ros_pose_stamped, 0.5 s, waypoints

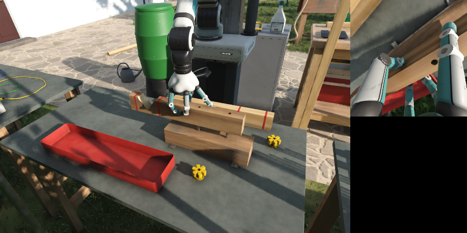R 570 98 156, 0 0 -100, 100 0 0, 36, tips 0 -26 146, 101 -34 139, 13 22 145, -13 22 145, -97 -32 141. Base. Camera 1178 403 584, -72 -41 -56, -46 89 -6
pose: {position: {x: 0.5698, y: 0.0984, z: 0.1559}, orientation: {x: -0.708, y: -0.706, z: -0.002, w: 0.001}}
gripper: {position: 0.0356}
thumb: {thumb_x: 0.0000, thumb_y: -0.0264, thumb_z: 0.1458}
index: {index_x: 0.1011, index_y: -0.0336, index_z: 0.1390}
middle: {middle_x: 0.0127, middle_y: 0.0221, middle_z: 0.1454}
ring: {ring_x: -0.0126, ring_y: 0.0222, ring_z: 0.1453}
little: {little_x: -0.0969, little_y: -0.0324, little_z: 0.1414}
base: {forward: 0.0000, left: 0.0000, turn_left: 0.000}

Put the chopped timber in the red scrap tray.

pose: {position: {x: 0.6070, y: 0.0568, z: 0.2369}, orientation: {x: -0.708, y: -0.706, z: 0.000, w: 0.001}}
gripper: {position: 0.0205}
thumb: {thumb_x: 0.0000, thumb_y: 0.0005, thumb_z: 0.1300}
index: {index_x: 0.1000, index_y: -0.0323, index_z: 0.1403}
middle: {middle_x: 0.0058, middle_y: -0.0019, middle_z: 0.1336}
ring: {ring_x: -0.0066, ring_y: -0.0008, ring_z: 0.1334}
little: {little_x: -0.0926, little_y: -0.0299, little_z: 0.1441}
base: {forward: -0.0001, left: 0.0001, turn_left: 0.000}
